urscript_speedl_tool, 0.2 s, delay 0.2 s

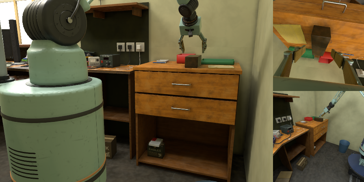R 382 62 1513, 27 72 64, -92 0 39, 120. Base. Camera 987, 0 22 98, 100 1 0

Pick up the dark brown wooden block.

speedl(in_tool([0.012, 0.006, 0.119, 0.00, 0.00, 0.00]), a=5)
rq_move(81)
set_base([0.000, 0.000, 0.00])
